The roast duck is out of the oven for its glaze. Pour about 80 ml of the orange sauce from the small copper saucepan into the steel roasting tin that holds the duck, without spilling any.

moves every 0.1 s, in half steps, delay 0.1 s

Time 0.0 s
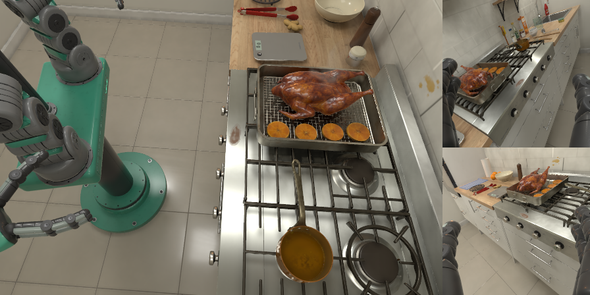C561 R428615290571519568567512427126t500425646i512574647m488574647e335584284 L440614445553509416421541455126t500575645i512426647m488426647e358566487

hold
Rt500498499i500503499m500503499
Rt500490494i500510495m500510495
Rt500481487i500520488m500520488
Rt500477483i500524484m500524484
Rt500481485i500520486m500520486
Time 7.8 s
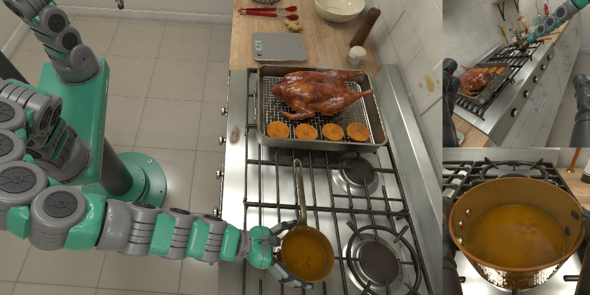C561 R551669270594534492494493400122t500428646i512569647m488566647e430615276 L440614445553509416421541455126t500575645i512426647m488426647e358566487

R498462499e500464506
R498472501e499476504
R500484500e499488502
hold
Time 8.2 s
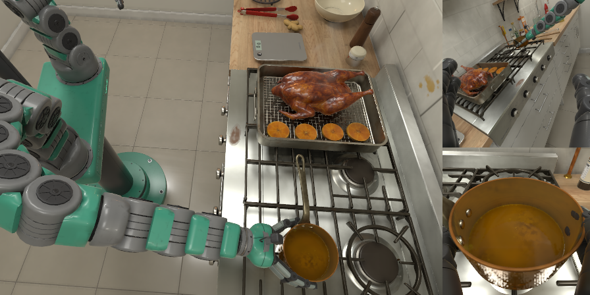C561 R550664270594534492494493400122t500428646i512569647m488566647e430609277 L440614445553509416421541455126t500575645i512426647m488426647e358566487

hold
R498496501
R496494501
R491488505501500498500
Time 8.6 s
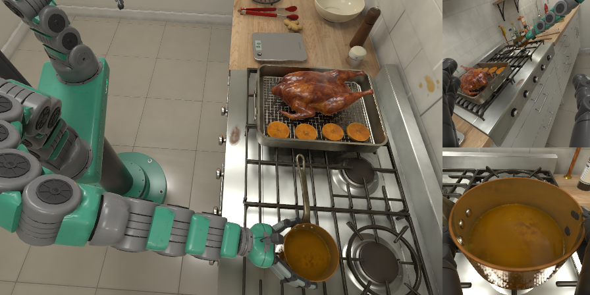C561 R550664270594534492494493400122t500428646i512569647m488566647e430609277 L440614445553509416421541455126t500575645i512426647m488426647e358566487

R481482512
R465472525502502499500
R455464538502506499500
R450464556502510499500e485426565
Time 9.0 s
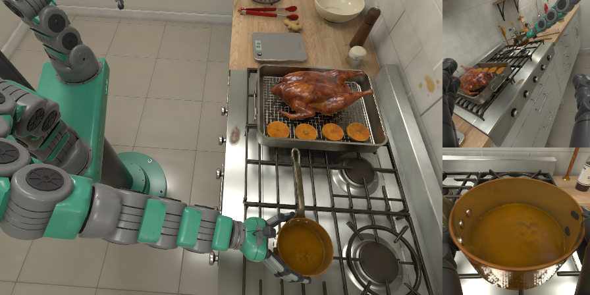C561 R544659274594533489491493401122t500428646i512569647m488566647e428598282 L440614445553510416421541455126t500575645i512426647m488426647e358566487

R453472574502516499500t500533506m500468503e493432590
R457478588502520499500e505438617
R461480595502524499500e515440646
R463482596502526499500
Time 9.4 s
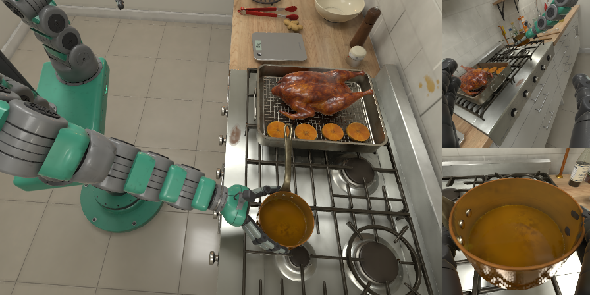C561 R534655291591533476477494403122t500428646i512569647m488566647e428584306 L440614445553510416421541455126t500575645i512426647m488426647e358566487

R462480598501526502500
R464480598501526502500
R463478596500526500500
R463480596502526499500
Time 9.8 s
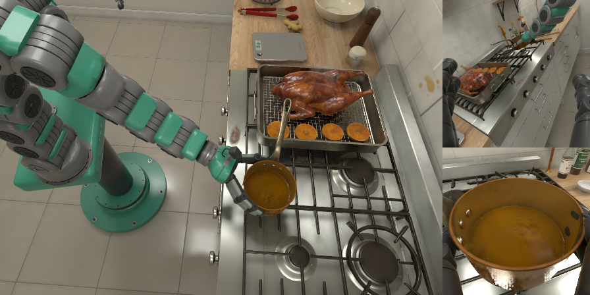C561 R526651310585533459459493409122t500428646i512569647m488566647e429577343 L440614445553510416421541455126t500575645i512426647m488426647e358566487

R466478597502526499500e479492656
R471478602504522499500e478492617
R472482606508520500500e479490585
R477490607513514501500
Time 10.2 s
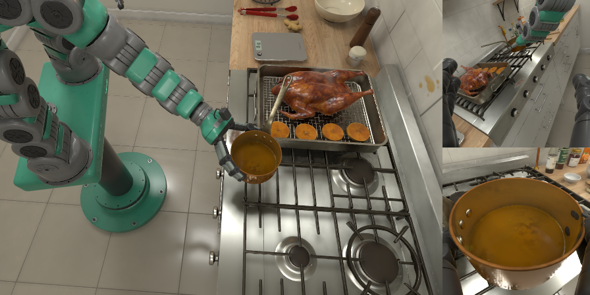C561 R519647330577534446444496417122t500428646i512569647m488566647e424575369 L440614445553510416421541455126t500575645i512426647m488426647e358566487

R483490607519510501500
R491490607523504500500
R495492606527502499500t500532506m500467503
R498494607529498498500e498488515
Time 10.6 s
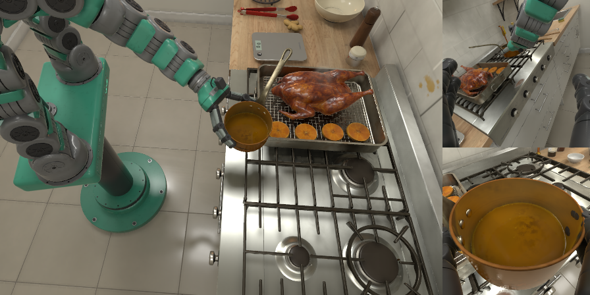C561 R517646352574543448440508421122t500428646i512569647m488566647e423571372 L440614445553509416421541455126t500575645i512426647m488426647e358566487

R499490604529498498500e497488520
R498488602527498499500
R498490601526498497500
R498492594526498497500
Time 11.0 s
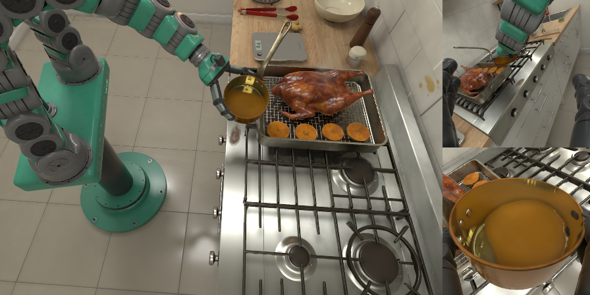C561 R517644374575551458440524424122t500428646i512569647m488566647e423569376 L440614445553509416421541455126t500575645i512426647m488426647e358566487

R497492584522498498500
R497492570518500499500
R499492554516500497500
R499492540512498497500t500537505i500472505m500471503
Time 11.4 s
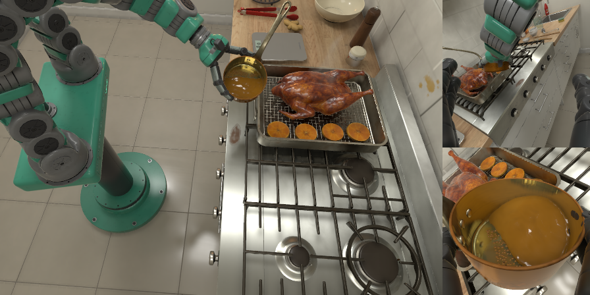C561 R517644389575556465440535428122t500428646i512569647m488566647e424568380 L440614445553509416421541455126t500575645i512426647m488426647e358566487

R498494528508498498500
R498496515
hold
hold
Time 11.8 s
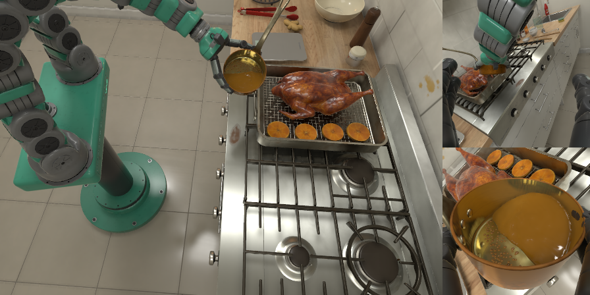C561 R516643393575557467441538429122t500429646i512570647m488567647e424568381 L440614445553509416421541455126t500575645i512426647m488426647e358566487

hold
hold
hold
hold
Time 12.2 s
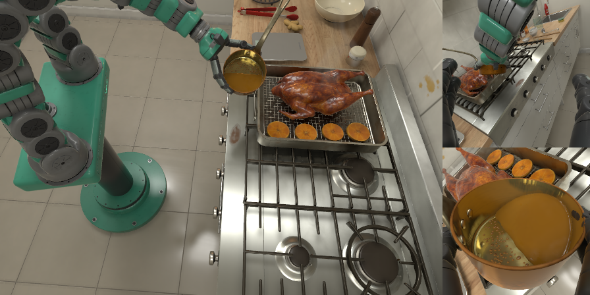C561 R516644393576557467441538429122t500429646i512570647m488567647e424568381 L440614445553509416421541455126t500575645i512426647m488426647e358566487

hold
hold
hold
hold
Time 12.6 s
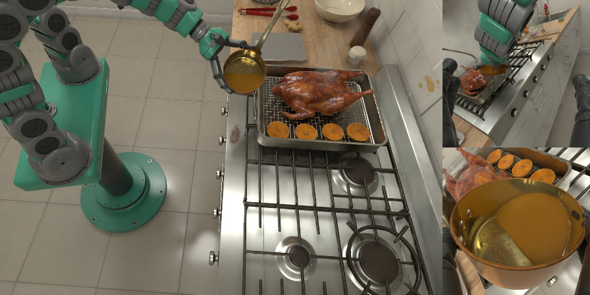C561 R516644393576557467441538429122t500429646i512570647m488567647e424568381 L440614445553509416421541455126t500575645i512426647m488426647e358566487

hold
hold
hold
hold
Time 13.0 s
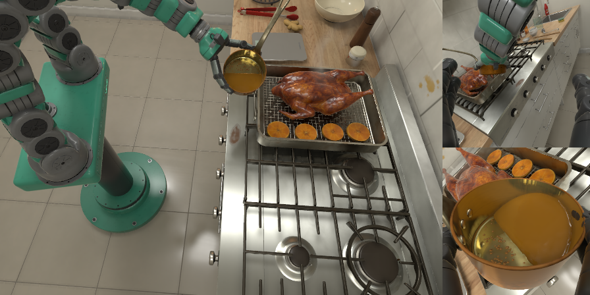C561 R516644393576557467441538429122t500429646i512570647m488567647e424568381 L440614445553509416421541455126t500575645i512426647m488426647e358566487

hold
hold
hold
R502496501
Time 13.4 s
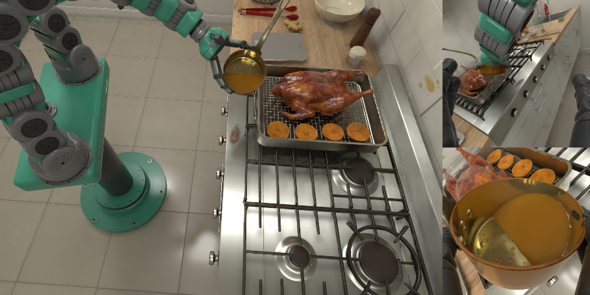C561 R516644393576557467441538429122t500429646i512570647m488567647e424568381 L440614445553509416421541455126t500575645i512426647m488426647e358566487

R508496498502500499500
R513496496504500499500
R519496493506500498500
R524498491506500498500
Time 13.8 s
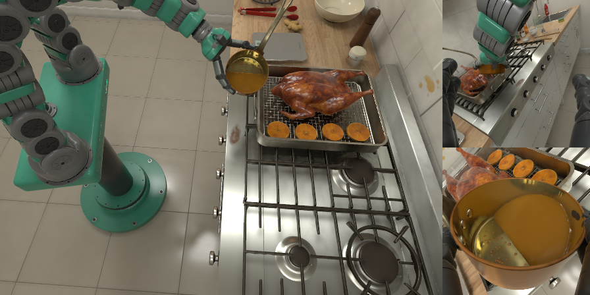C561 R519643392576557468441539430122t500429647i512570647m488567647e426568380 L440614445553509416421541455126t500575645i512426647m488426647e358566487

R529498492506500498500
R533496491508500498500
R536496488508500498500
R535496486508500498500e520504490
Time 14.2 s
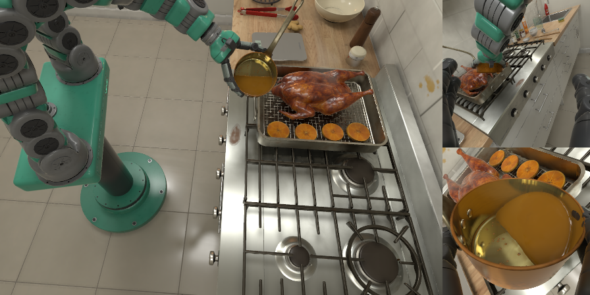C561 R526644390576559471441543432122t500429647i512570647m488567647e431569377 L440614445553509416421541454126t500575645i512426647m488426647e358566487

R534496488508500498500
R532494489510500497500
R530494489508500498500
R528496488508500498500
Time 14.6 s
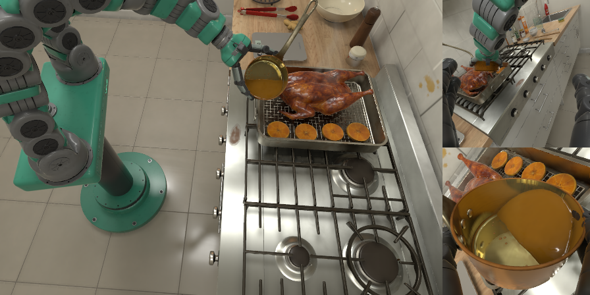C561 R534643387576560474441547435122t500429647i512570647m488567647e436570374 L440614445553509416421541454126t500575645i512426647m488426647e358566487

R522496491
R515496494505500496500
R509494495
R503494497504500499500
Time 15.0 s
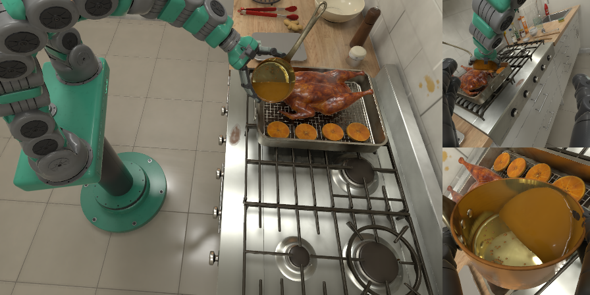C561 R537644386577560476441550437122t500429647i512570647m488567647e438571372 L440614445553509416421541455126t500575645i512426647m488426647e358566487

R500496500
R498496501504500499500
hold
R500496500
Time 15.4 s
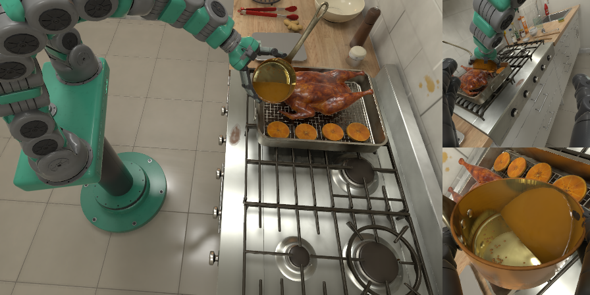C561 R537643385576560477441551438122t500429647i512570647m488567647e438571371 L440614445553509416421541455126t500575645i512426647m488426647e358566487

R500498500502500499500
R498496501504500499500
R498496501
R498496501504500499500
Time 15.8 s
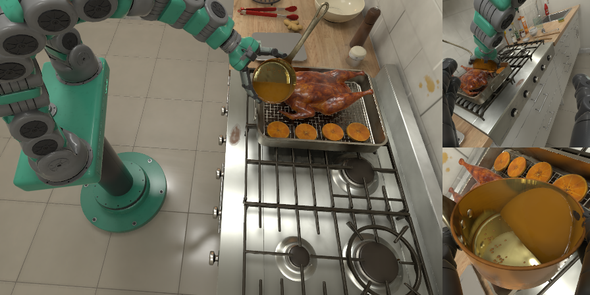C561 R538643385577560478441552439122t500429647i512570647m488567647e438571370 L440614445553509416421541455126t500575645i512426647m488426647e358566487

hold
R499496498504500499500
hold
R499496498502500499500
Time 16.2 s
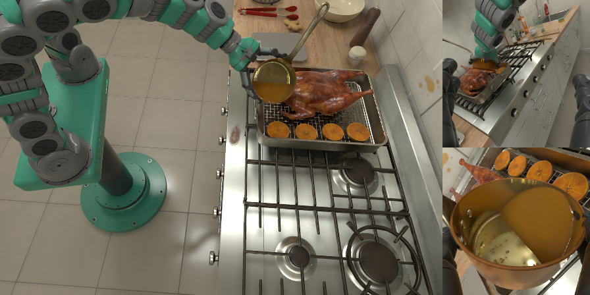C561 R538643385577561479441554440122t500429647i512570647m488567647e438571369 L440614445553509416421541455126t500575645i512426647m488426647e358566487

R498496501504500499500
hold
R498496499504500499500
hold
